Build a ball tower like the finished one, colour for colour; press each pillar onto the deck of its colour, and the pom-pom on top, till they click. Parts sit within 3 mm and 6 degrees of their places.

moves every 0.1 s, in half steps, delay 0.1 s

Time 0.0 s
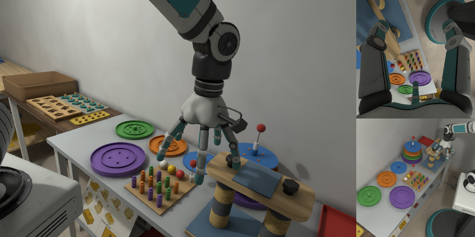C523 R517563359500600500407500537158t500410647i585472647m553573647r447573647l415472647e438449320

hold
Ri502499499l498499499
Ri510497495l490497495
Ri519494490l481494490
Ri518494489l482494489
Ri517495487l483495487
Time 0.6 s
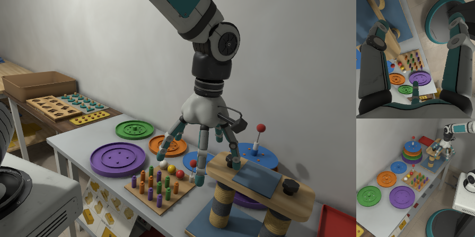C523 R517563359500600500407500537158t500410647i600467640m553573647r447573647l400467640e438449320

hold
Ri509497492l491497492
hold
Ri504499496l496499496
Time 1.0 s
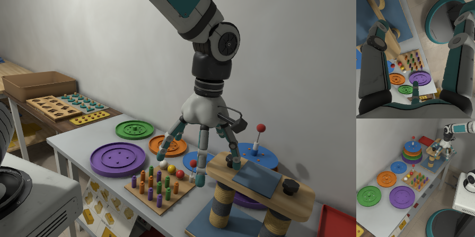C523 R517563359500600500407500537158t500410647i611464631m553573647r447573647l389464631e438449320

R498494498i502499498l498499498
R496488498
R487484493
R471482485
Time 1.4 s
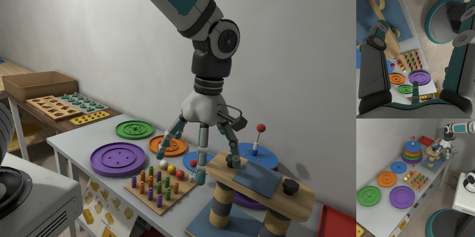C523 R516561358500600500407500537158t500410647i613463629m553573647r447573647l387463629e436449319

R456490477
R450504475
R462514480
R479516488
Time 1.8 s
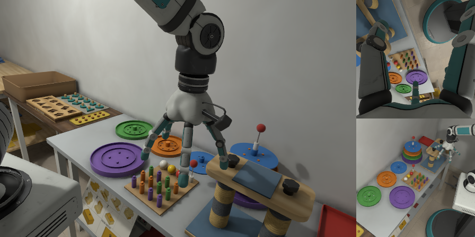C523 R506561354500600500407500537158t500410647i613463629m553573647r447573647l387463629e427448315

R492512495
hold
hold
hold
hold
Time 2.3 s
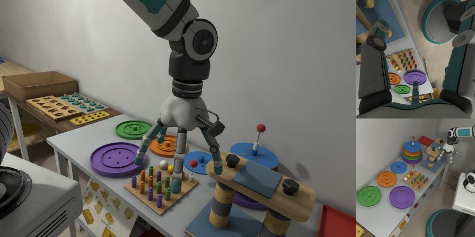C523 R505563353500600500407500537158t500410647i613463629m553573647r447573647l387463629e427448315

B501501500
B507507500
R500500500 B518516500
B530527500
B538534499
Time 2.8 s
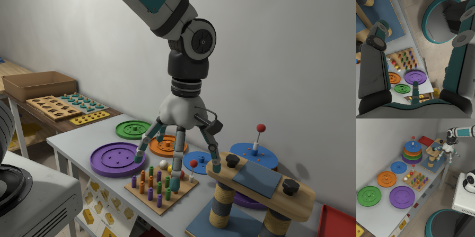C523 R503563358500600500407500537158t500410647i613463629m553573647r447573647l387463629e424448324

B542537499
B540535499
B533530500
B523521500
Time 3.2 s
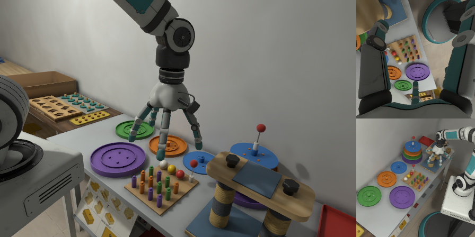C523 R495563382500600500407500538158t500410647i613463629m553573647r447573647l387463629e416448345

B511510500
hold
hold
hold
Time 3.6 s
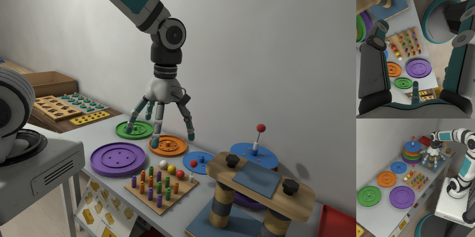C523 R493563387500600500407500538158t500410647i613463629m553573647r447573647l387463629e415448349

hold
hold
hold
hold
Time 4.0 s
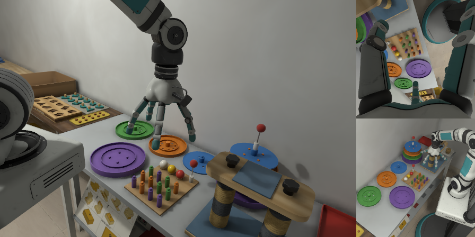C523 R493563387500600500407500538158t500410647i613463629m553573647r447573647l387463629e415448349

hold
Rt500503500m499498500r501498500
Rt500506500m497495500r503495500
Rt500509500m495493500r505493500
Rt500510500m494492500r506492500
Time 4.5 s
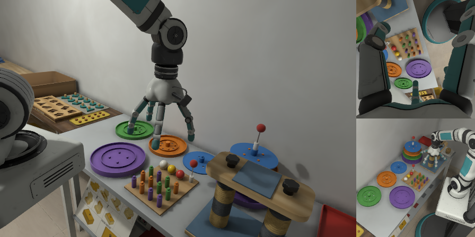C523 R493563387500600500407500538151t500417647i613463629m549568647r451568647l387463629e415448349

Rt500509500m494492500r506492500
Rt500507500m494492500r506492500
Rt500505500m494492500r506492500
Rt500505500m493491500r507491500
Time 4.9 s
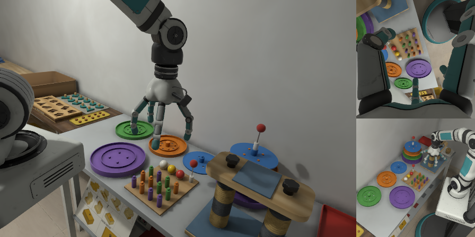C523 R493563387500600500407500538127t500427647i613463629m542557647r458557647l387463629e415448349

Rt500506500m494491500r506491500
Rt500507500m494491500r506491500
Rt500508500m494491500r506491500
Rt500508500m493491500r507491500
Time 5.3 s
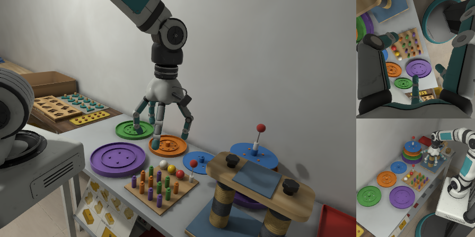C523 R493563387500600500407500538104t500435647i613463629m534546647r466546647l387463629e415448349

Rt500508500m493491500r507491500
Rt500508500m493491500r507491500
Rt500508500m493491500r507491500
Rt500509500m493490500r507490500
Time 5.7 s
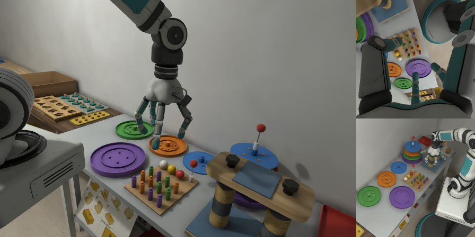C523 R493563387500600500407500538079t500446647i613463629m526536647r474536647l387463629e415448349

Rt500510500m493490500r507490500
Rt500511500m493490500r507490500
Rt500511499m493491499r507491499
Rt500511499m493491499r507491499
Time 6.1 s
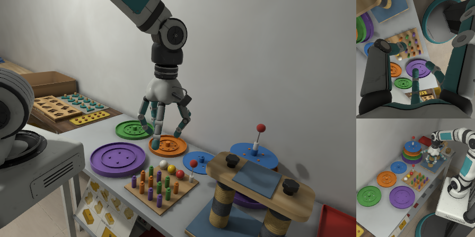C523 R493563387500600500407500538051t500459647i613463629m518524647r482524647l387463629e415448349

Rt500511500m496495500r504495500
Rt500511500m497496500r503496500
Rt500511500m497496500r503496500
Rt500511500
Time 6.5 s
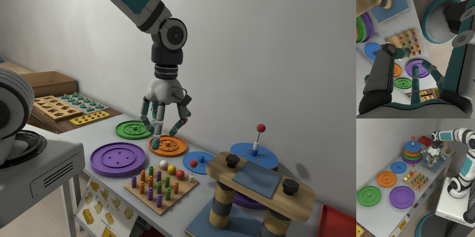C523 R493563387500600500407500538032t500473647i613463629m513518647r487518647l387463629e415448349

Rt500506497i499501501m496494497r504494497l501501501
Rt500501500m500499500r500499500
Rt500501501
R500502500t500509496i498500501m496494496r504494496l502500501
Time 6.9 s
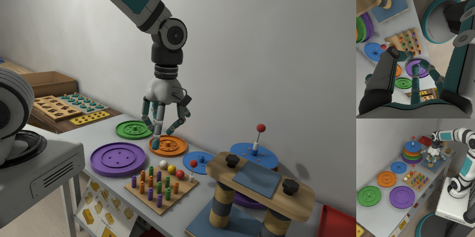C523 R493563387500600500407500538023t500478646i612464630m511515646r489515646l388464630e415448349

R502504500t500499500i499500500m500501500r500501500l501500500
R502506500t500499501i501499499m501502501r499502501l499499499
R502506498
R500508498
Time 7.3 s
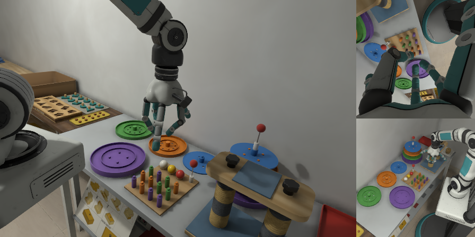C523 R494564387500600500407500538022t500480646i613463629m511515646r489515646l387463629e416448349

R500510500
R500512500
R502514500
R502514500500502500500
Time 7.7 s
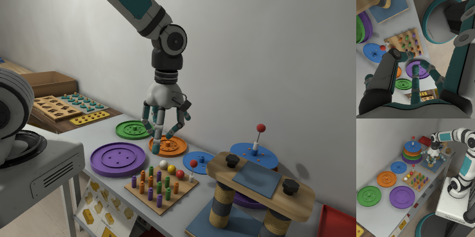C523 R494567387500600500407500538023t500480646i613463629m511516646r489516646l387463629e417448350

R502516500
R502518500500504500500
R502520500500506500500
R502524500500506500500
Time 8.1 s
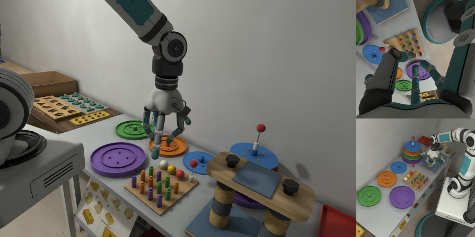C523 R494571387500600500408500540023t500480646i613463629m511516646r489516646l387463629e419449351

R500526500500508500500
R500526500500510500500
R502526500500510500500
R502526498500508500500
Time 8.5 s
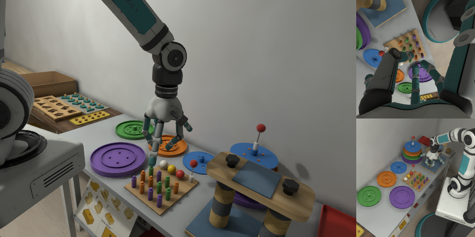C523 R494577387500600500411500546023t500480646i613463629m511516646r489516646l387463629e425449354

R502526498500508500500
R502526500500510498500
R500526500500510498500
R500526500502510500500
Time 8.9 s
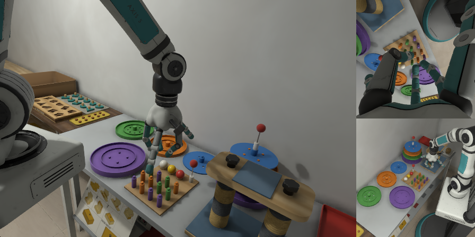C523 R495583387500600500415500553023t500480646i613463629m511516646r489516646l387463629e429450356

R500528500502510500500
R502528500500508500500
R502526500500508500500
R502526500500510500500
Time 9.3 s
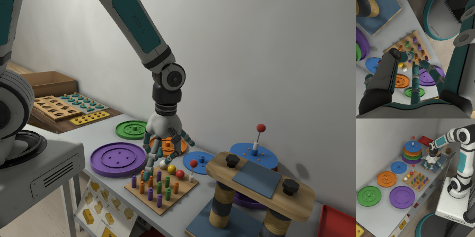C523 R495589388500600500419500558023t500480646i613463629m511516646r489516646l387463629e434451358

R500526498500510500500
R500526498500510500500
R500526500500510500500
R500526500500508498500
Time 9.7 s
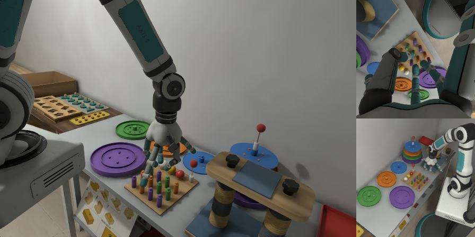C523 R495595388499600500423500564023t500480646i613463629m511516646r489516646l387463629e439453360

R500526500500508498500
R500526498500510500500
R500528498500510500500
R500526500500510500500
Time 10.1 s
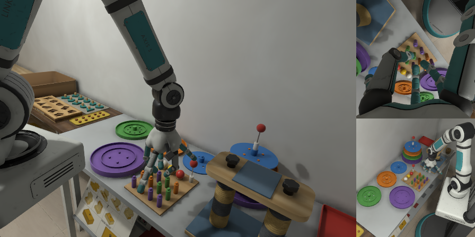C523 R495601388500600500428500569023t500480646i613463629m511516646r489516646l387463629e444455363

R500526500500510500500
R500526500500508500500
R500526498500508500500
R500524498500508500500
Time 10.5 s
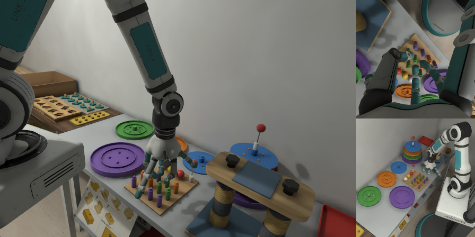C523 R495607388500600500432500574023t500480646i613463629m511516646r489516646l387463629e447457365

R500524500502506498500
R500522500
R500518498500502500500
R500516498
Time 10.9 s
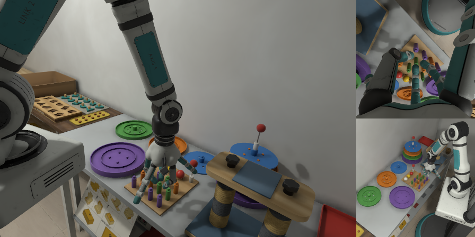C523 R496612388500600500435500576023t500480646i613463629m511516646r489516646l387463629e453460367

R500514500500502500500
R500512500
R498512498t500498500m501502500r499502500
R498510498
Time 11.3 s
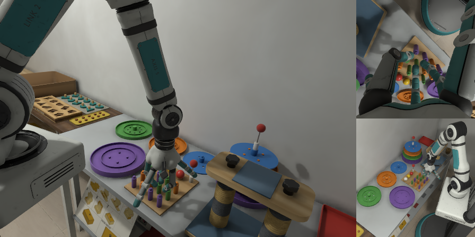C523 R496616388500600500436500577024t500480646i613463629m512516646r488516646l387463629e456461368

R500506500
R500504500
R498504498
hold
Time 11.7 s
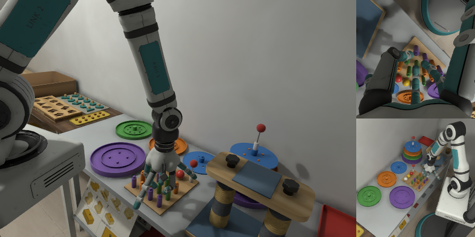C523 R496617388500600500436500577027t500479646i613463629m512517646r488517646l387463629e457462369

R498502498
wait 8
R498498498
hold
hold
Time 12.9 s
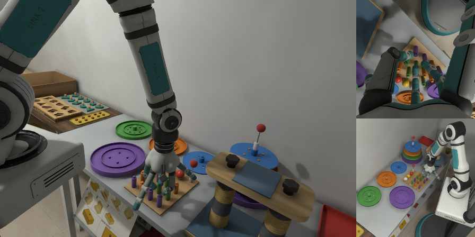C523 R495617388500600500436500577027t500479646i613463629m512517646r488517646l387463629e457462369

R498524500
R498546502
R500546502
R500534500t500501500m499499500r501499500
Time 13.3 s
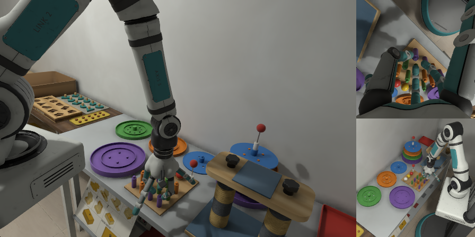C523 R495624388500600500436500577027t500479646i613463629m512517646r488517646l387463629e461465371

R498520498t500505500m497496500r503496500
R498510498
R498504498t500505500m497496500r503496500
Rt500503499m499498499r501498499
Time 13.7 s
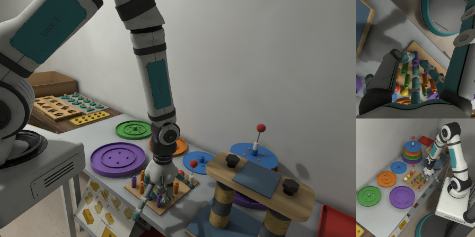C523 R495628388500600500436500577018t500484646i613463629m510514647r490514647l387463629e465469373

Rt500513493i497501503m493490494r507490494l503501503
Rt500520487i494502505m489485489r511484489l506502505
Rt500518489i494502505m490486490r510486490l506502505
Ri494502505r510486490l506502505
